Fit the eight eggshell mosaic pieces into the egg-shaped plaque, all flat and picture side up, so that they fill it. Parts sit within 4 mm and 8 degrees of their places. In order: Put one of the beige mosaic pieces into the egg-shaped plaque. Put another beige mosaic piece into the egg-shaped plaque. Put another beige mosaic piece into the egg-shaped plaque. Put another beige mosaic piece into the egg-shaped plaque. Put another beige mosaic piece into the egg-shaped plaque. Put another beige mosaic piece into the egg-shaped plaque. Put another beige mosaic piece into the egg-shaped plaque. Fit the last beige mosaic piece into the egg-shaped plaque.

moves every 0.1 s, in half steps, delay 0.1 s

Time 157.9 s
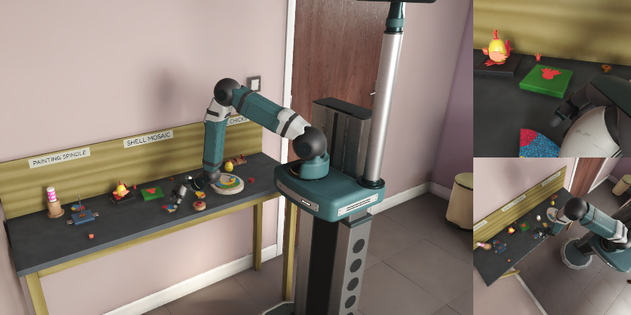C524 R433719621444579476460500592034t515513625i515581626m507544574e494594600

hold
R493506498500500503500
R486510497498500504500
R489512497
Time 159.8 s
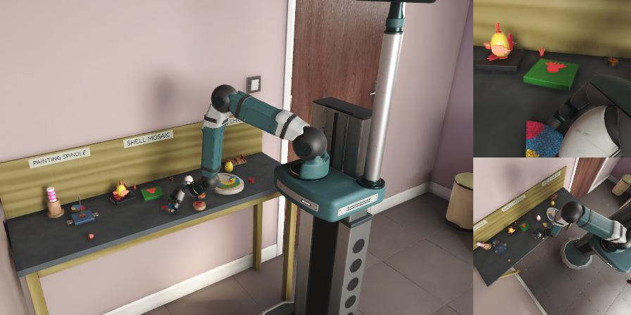C524 R431725620442577475461500592025t515519625i515575626m507544574e491600600

Rm500500497
Rm500500497
Rm500500497
R500498500
R501488501m500500497
R503478503
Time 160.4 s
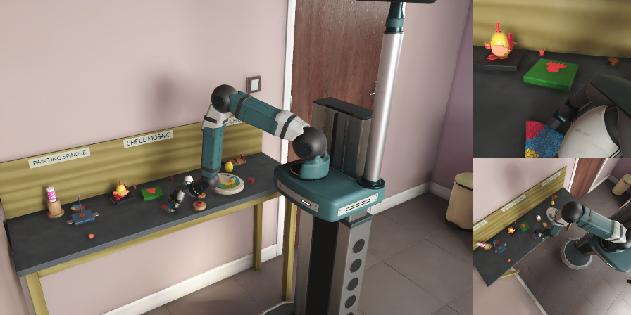C524 R431724620442577475461500592025t515520625i515574626m507544568e491600600

R507476507500502500500
R511480512500504500500m500501498
R518486519500506500500
R525488529500508500500
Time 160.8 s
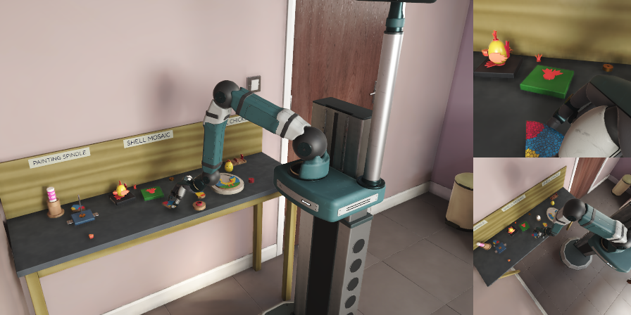C524 R432720622442577476462500592025t515520625i515574626m507544565e493595600

R540484545500512500500
R555480558500516500500
R565480571500520500500
R569484575500520500500
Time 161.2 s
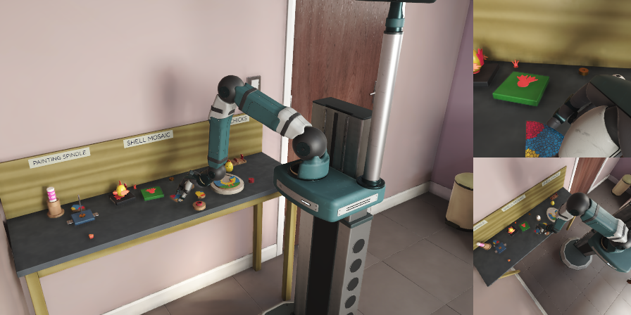C524 R440716631440577481470500595025t515520625i515574626m507545564e498592605

R572488578501522499500
R573492579501522499500
R573496579500522500500
R573498579500522500500
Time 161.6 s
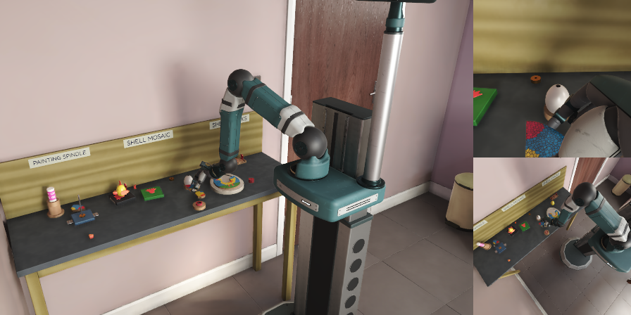C524 R454714648438578491486500599025t515520625i515574626m507545564e506589614

R575500581501522499500
R573500579501522499500
R572500578500522500500
R570500576500520500500
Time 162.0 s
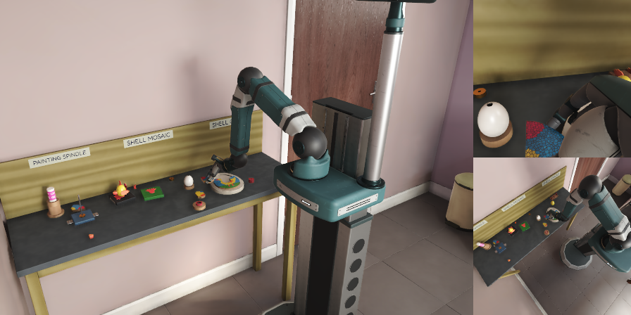C524 R469714666437578501502500600025t515520625i515574626m507545564e516589623

R568500571500518497500
R562500565500516497500
R548498551500514500500
R536500535500510500500
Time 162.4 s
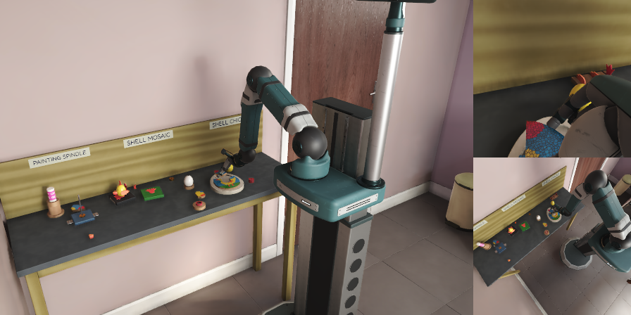C524 R483714682438578510516500599025t515520625i515574626m507545564e524589629

R525504526501506499500
R517510517501504499500
R511516509
R504518504500502500500
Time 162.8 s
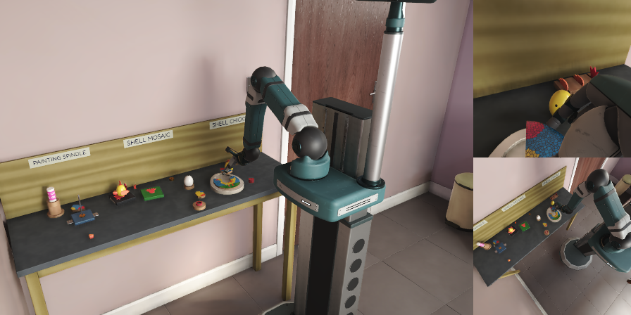C524 R488715688439578513521500598025t515520625i515574626m507545564e527591632

hold
hold
R501500499
hold
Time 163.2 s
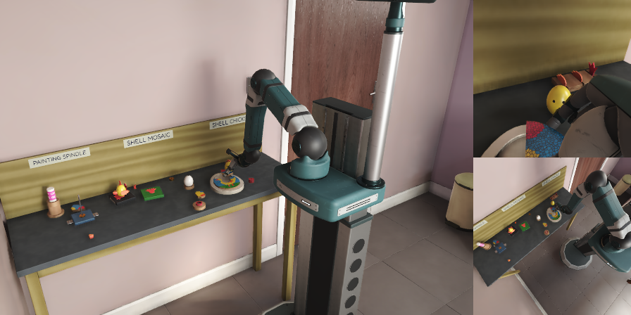C524 R489717688439578513521500598025t515520625i515574626m507545564e527593633

R500500500
hold
hold
R499498499
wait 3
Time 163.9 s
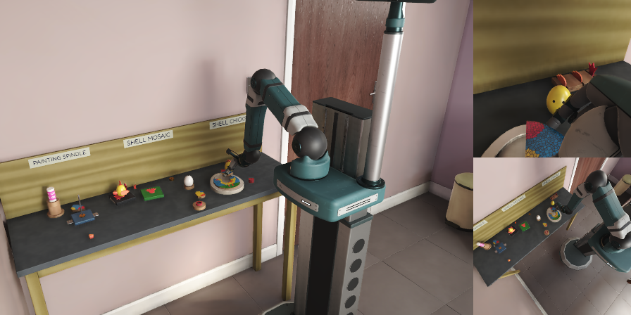C524 R489717688439578513521500598025t515520625i515574626m507545564e527593633

R500504500
R500506497
R500508497501500501500
R500510497
R500510500
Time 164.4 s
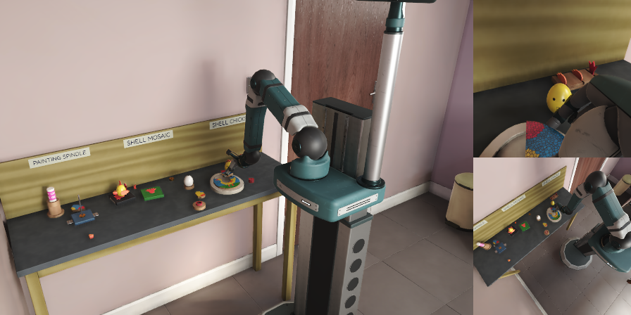C524 R489718688439578514521500598025t515520625i515574626m507545564e527594633

R500508500
R503504500
R503500500499500499500t500508499
R503502500
